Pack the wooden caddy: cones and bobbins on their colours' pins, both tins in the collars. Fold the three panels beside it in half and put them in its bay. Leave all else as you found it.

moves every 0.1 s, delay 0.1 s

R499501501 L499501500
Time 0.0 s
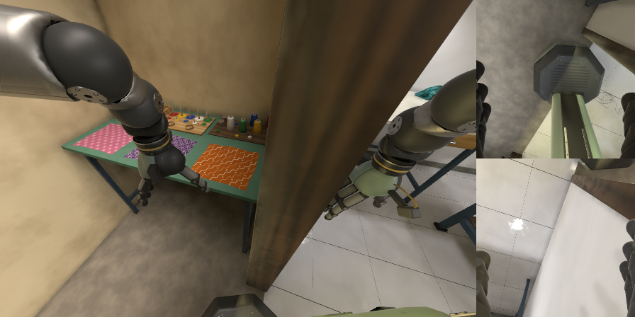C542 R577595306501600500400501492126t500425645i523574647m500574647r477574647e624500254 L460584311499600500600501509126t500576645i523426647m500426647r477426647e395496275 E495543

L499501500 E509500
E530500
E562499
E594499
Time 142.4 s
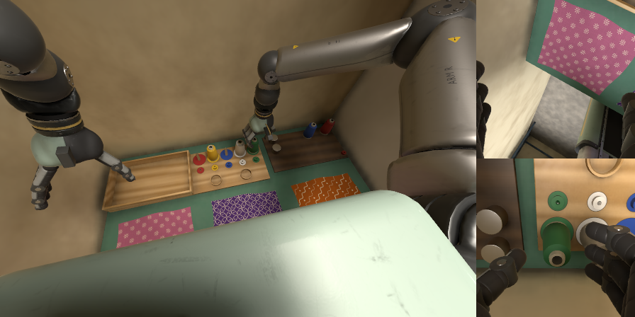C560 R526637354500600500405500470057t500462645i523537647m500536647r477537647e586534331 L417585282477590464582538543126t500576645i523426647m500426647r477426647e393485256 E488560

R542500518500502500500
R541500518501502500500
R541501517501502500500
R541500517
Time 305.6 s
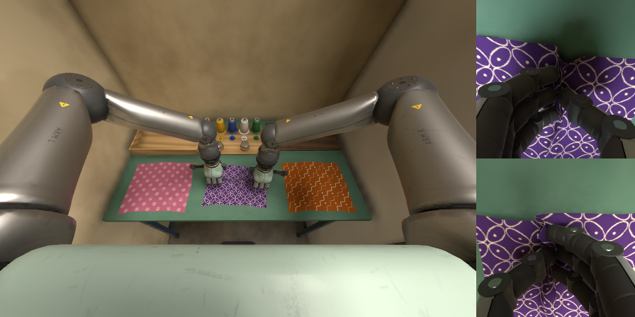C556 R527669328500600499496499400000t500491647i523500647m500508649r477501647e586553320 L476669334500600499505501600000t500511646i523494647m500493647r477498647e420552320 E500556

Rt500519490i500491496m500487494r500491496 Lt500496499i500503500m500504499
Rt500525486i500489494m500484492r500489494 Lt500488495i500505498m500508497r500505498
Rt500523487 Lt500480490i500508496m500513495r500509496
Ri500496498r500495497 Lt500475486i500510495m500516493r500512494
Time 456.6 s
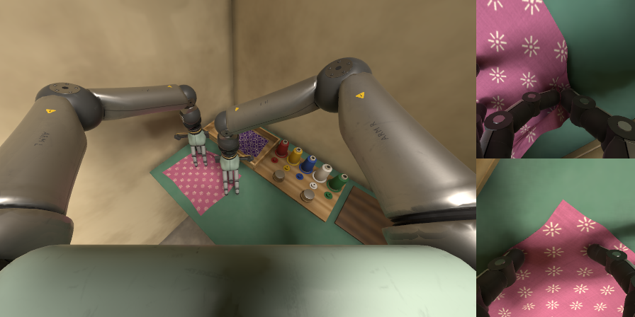C556 R494661337500600499509499400061t500460645i523603629m500539646r477603629e553546323 L455660368500600499494501600000t500512644i523422645m500497643r477422645e414555318 E500556

hold
R500503498
hold
hold
hold
hold
hold
Rm500506501
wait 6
Rm500506502
hold
hold
R501504498
R500501499500500500500
R500501499501500500500
R500503498502500500500
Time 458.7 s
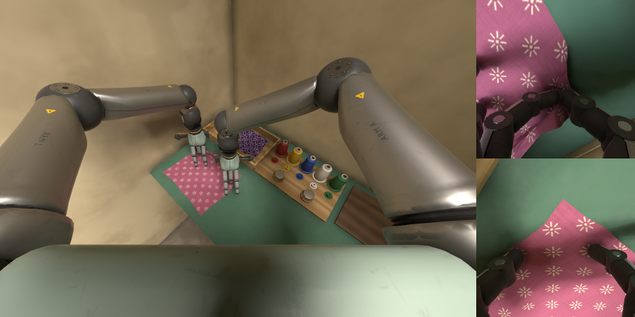C556 R493660337500600499509499400063t500460645i523603629m500541648r477603629e552546323 L455660368500600499494501600000t500512644i523422645m500497643r477422645e414555318 E500556

R501503498502500500500t500502500m500498499
Rt500508499i500497502m500489498r500498502
Rt500513498i500494505m500481496r500494505
Rt500512498i500494505m500481497r500492506
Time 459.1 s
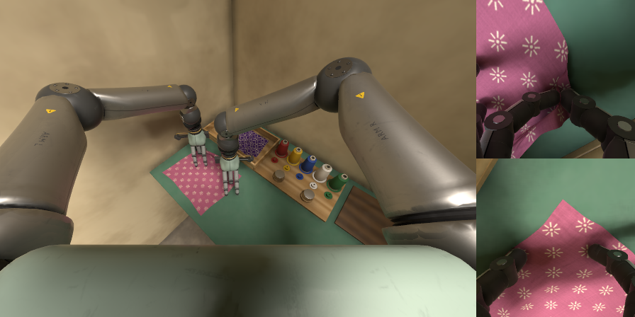C556 R494660337500600500509500400056t500464644i523601631m500538646r477602630e552546323 L455659369500600499494501600000t500512644i523422645m500497643r477422645e414555318 E500556

Rt500510499i500494505m500486498r500493505
R500501499i500494505m500495500r500494505
R500501498i500493505m500499501r500493504
Rt500503501r500493504
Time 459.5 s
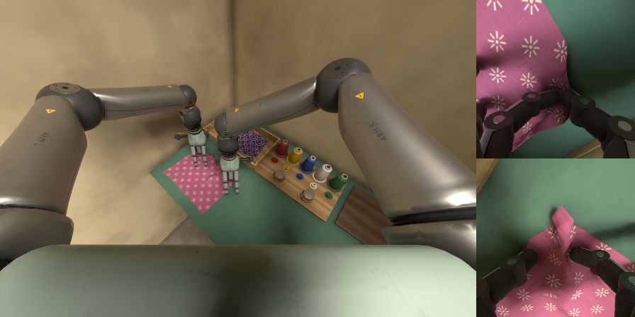C556 R494661337500600501509501400029t500474643i523594636m500521644r477594637e552546323 L455659368500600499494501600000t500512644i523422645m500497643r477422645e414555318 E500556

Ri500499500m500502501r500499500
Rt500501501i500502498r500508495
Rt500496501i500506496m500506502r500508494
Rt500491501i500510493m500511502r500513490
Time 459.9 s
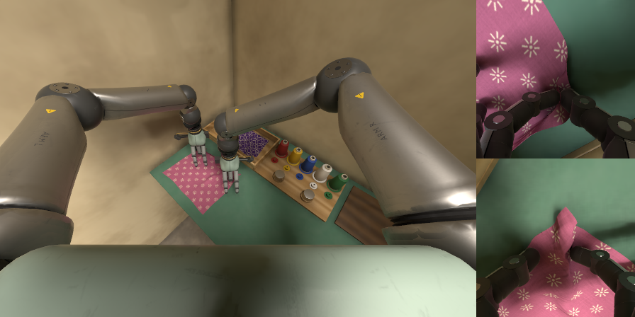C556 R493661337500600501509501400029t500475644i523591638m500522645r477589640e552546323 L455659368500600499494501600000t500512644i523422645m500497643r477422645e414555318 E500556

Rt500489501i500510492m500513502r500510493
Rt500489500m500514501
R501502498t500491500m500513501
Ri500503497m500513501r500505495
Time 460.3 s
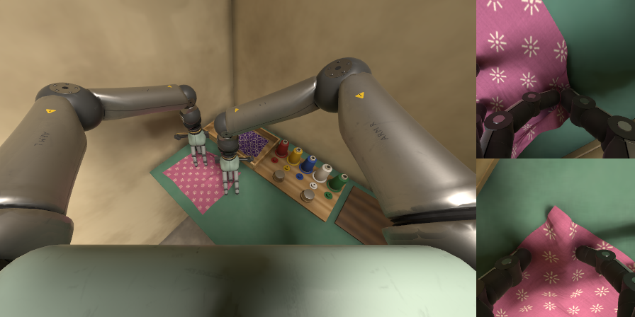C556 R493661337500600501509501400045t500466645i523600631m500528645r477598633e552546323 L455660368500600499494501600000t500512644i523422645m500497643r477422645e414555318 E500556

Rt500499500m500512501
Ri500502498m500504501
Rt500507499i500501499m500491499r500500501
Rt500516497i500499501m500476495r500498502
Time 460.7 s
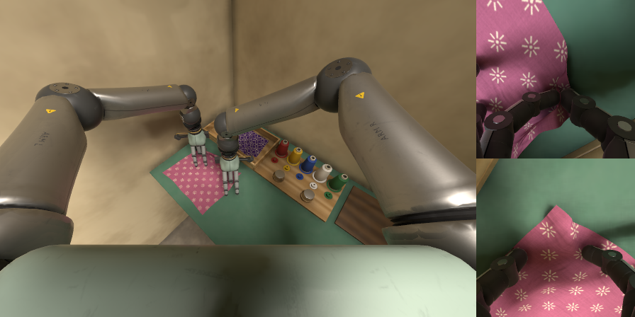C556 R493661337500600501509501400052t500463645i523600632m500533645r477602629e552546323 L455660368500600499494501600000t500512644i523422645m500497643r477422645e414555318 E500556

Rt500524494i500496503m500465488r500494505
Ri500494505m500473491r500494505
Rt500511498i500493505m500490498r500494505
Rt500504501i500493505m500504505r500494505
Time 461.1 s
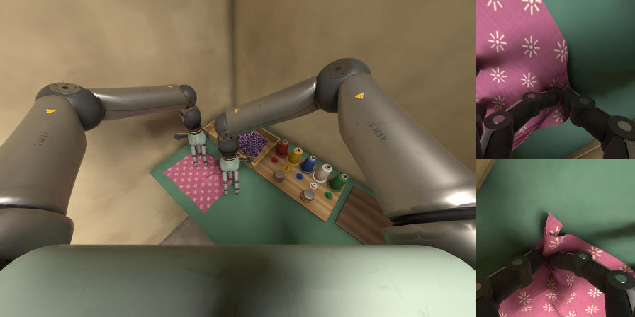C556 R493661337500600501509501400001t500482641i523595636m500501636r477597634e552546323 L456660368500600499494501600000t500512644i523422645m500497643r477422645e414555318 E500556

Rt500500502m500508507r500493505
Rt500500502i500495503m500507505r500493504
Rt500500501i500497502m500505503r500494504
Rt500500501i500499500m500504502r500496502
